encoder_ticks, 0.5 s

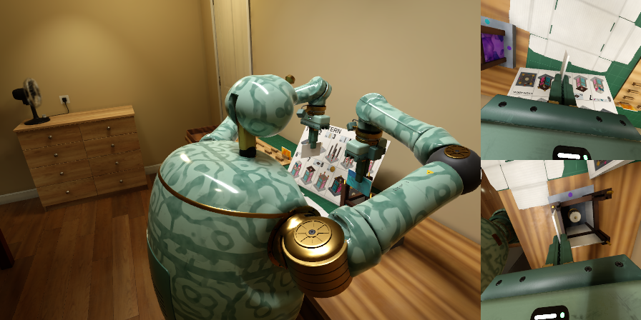R joints 116 11 -85 85 144 -116 28, 485 14 244, 0 7 -100, 100 -4 -1, 2. L joints 115 45 -86 81 156 -142 -88, 542 297 253, -9 0 -100, 4 100 0, 2. Torso joints 258. Base. Camera -192 -541 660, 42 82 -39, 88 -47 -6
3371,2168,1082,3015,3692,723,2365,2,3361,2558,1075,2969,3827,434,1044,2,258,0,0,2048

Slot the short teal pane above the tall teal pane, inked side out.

3361,2175,1081,3026,3679,729,2363,0,3361,2558,1075,2969,3827,434,1044,0,258,0,0,2048
